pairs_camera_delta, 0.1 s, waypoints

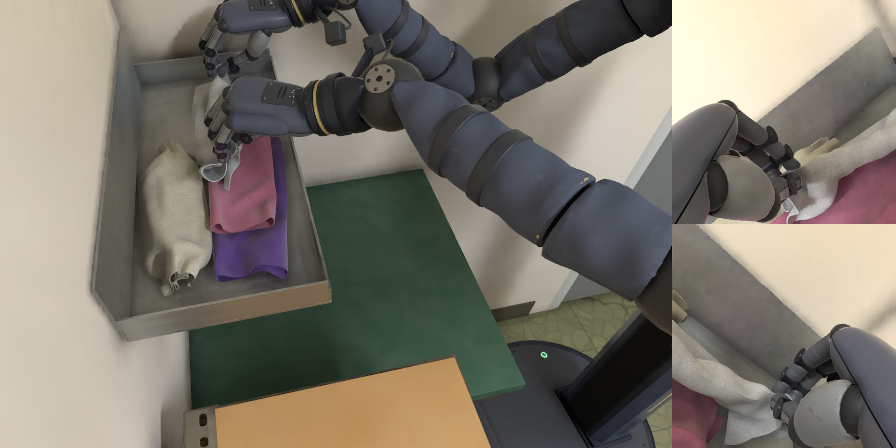R -174 -235 777, -51 58 64, -84 -18 -51, 0, tips 16 49 120, 18 61 125, 4 55 124, -12 53 122, -27 55 109. L -128 -107 639, -51 42 75, 84 43 33, 0, tips 18 -45 122, 21 -59 127, 4 -53 125, -12 -49 122, -27 -51 109. Camera 818, -1 -64 -76

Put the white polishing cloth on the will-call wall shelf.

R: position x=+12 y=+4 z=+9 rotation rx=+1.1 ry=+4.2 rz=-3.5 thumb thumb_x=+3 thumb_y=+19 thumb_z=-11 index index_x=+1 index_y=-19 index_z=-8 middle middle_x=+1 middle_y=-8 middle_z=-4 ring ring_x=+0 ring_y=+0 ring_z=+0 little little_x=+0 little_y=+0 little_z=+0 | L: position x=+12 y=+5 z=+10 rotation rx=-1.2 ry=+2.8 rz=-3.7 thumb thumb_x=+1 thumb_y=-27 thumb_z=-15 index index_x=-2 index_y=+24 index_z=-10 middle middle_x=+1 middle_y=+9 middle_z=-4 ring ring_x=+0 ring_y=+0 ring_z=+0 little little_x=+0 little_y=-2 little_z=+0
